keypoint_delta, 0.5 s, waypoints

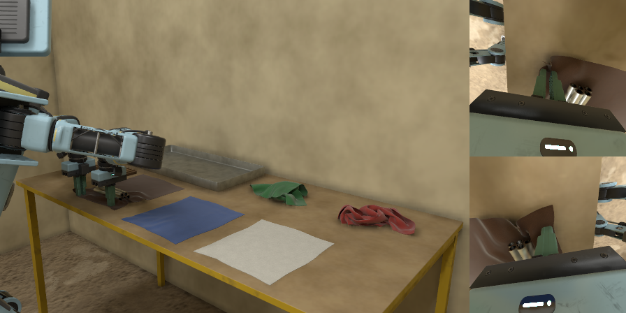R -425 553 1448, 0 100 0, -65 0 -76, 0. L -566 553 1552, 0 100 -1, 64 1 76, 9. Base. Camera 1366, 0 26 97, 100 -1 0

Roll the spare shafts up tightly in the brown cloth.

R491502488504500504498500497 L500502501497500497503500504 B500500500
